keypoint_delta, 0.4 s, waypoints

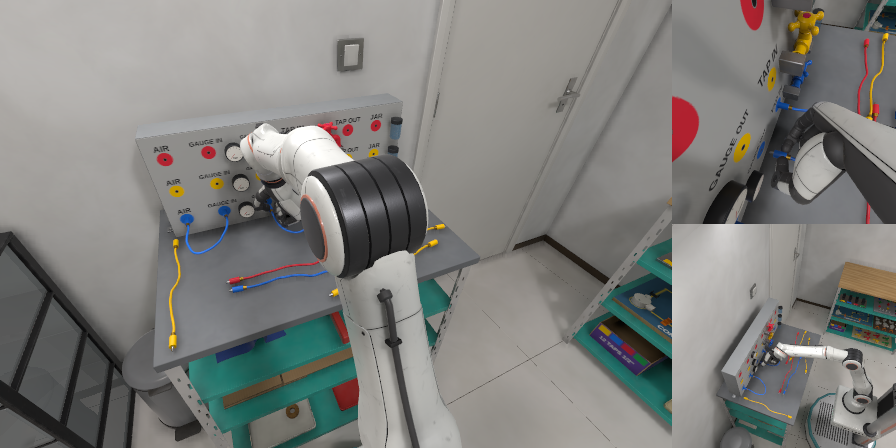R -190 540 731, -59 77 25, 80 50 34, 0, tips 25 50 154, 26 79 156, 9 64 89, -15 61 79, -32 60 72. Base. Head -23 38. Camera 586, 0 62 78, 100 0 0

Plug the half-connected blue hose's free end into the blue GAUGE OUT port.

R498501501504500505497496502t501508497i502492496m500500501r501500501l501500501 B500500500
